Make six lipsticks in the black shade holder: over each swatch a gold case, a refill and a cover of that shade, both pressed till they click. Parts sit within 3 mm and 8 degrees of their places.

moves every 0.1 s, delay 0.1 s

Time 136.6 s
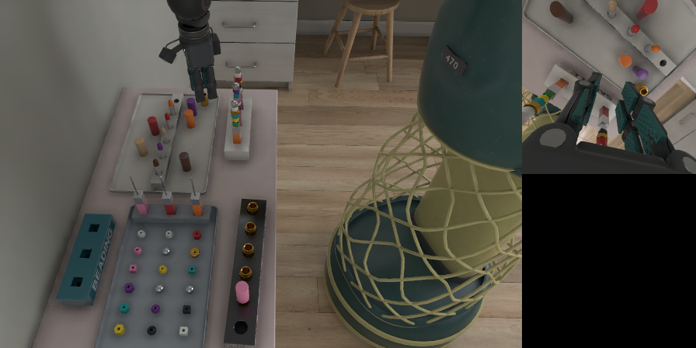C552 R465665450500600499465501594034e501506501

R490518545501495500500e500517534
R493526534501495500500e493519518
R495530522501496500500e487519503
R497525510e487514494
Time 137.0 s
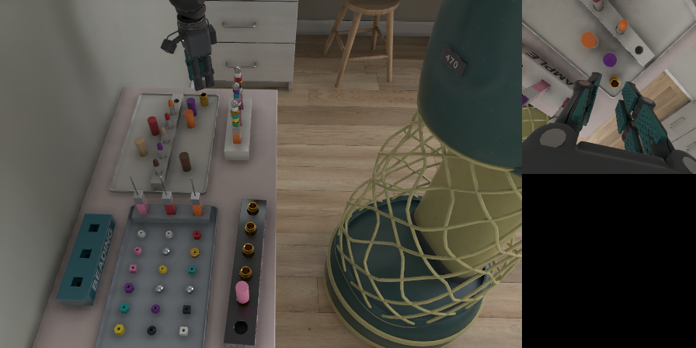C552 R461676465501600499458501591034e499514512

R500516503501499501500e490508492
R501506500e495503494
Re499500497
R500499499500500500500
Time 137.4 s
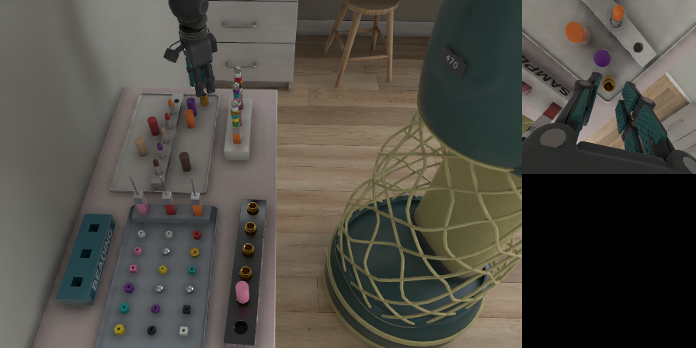C552 R461680466500600500457500590034e496517510

hold
R500500500
R500501500
R500505499
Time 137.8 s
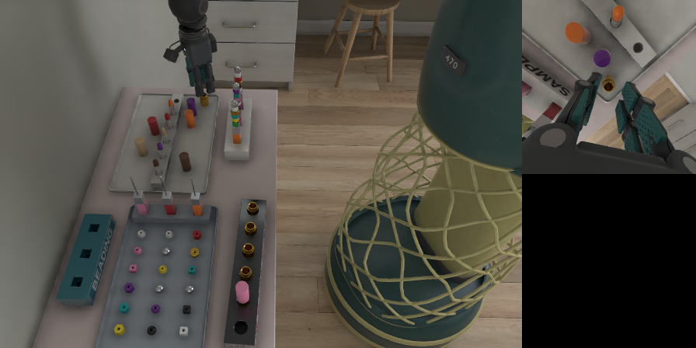C552 R461680466500600500457500590034e496517510

R500511499
R500516500
R500518500
R500515500
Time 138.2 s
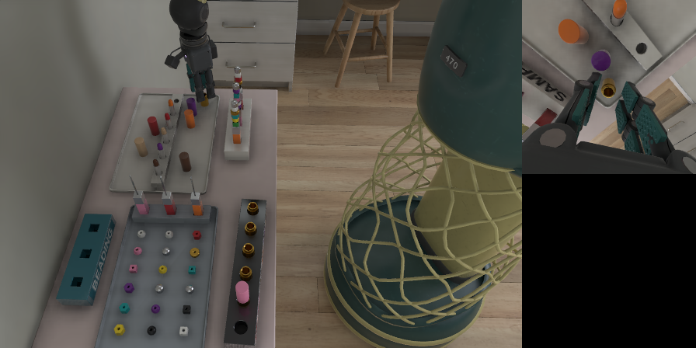C552 R461687466500600500457500590034e492521506

R501511499
R501506499
hold
R500500500
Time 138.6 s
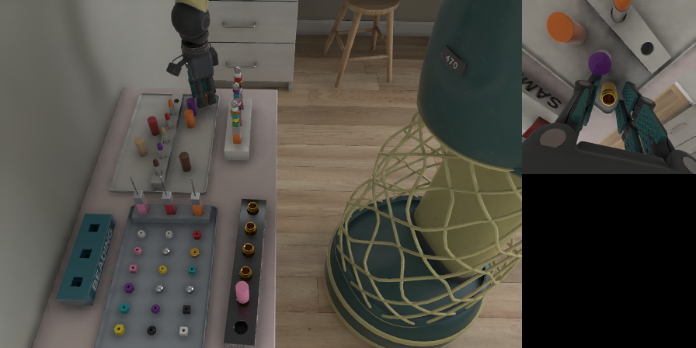C552 R461690466500600500457500590034e490523504

R500500500500500500466
hold
hold
hold
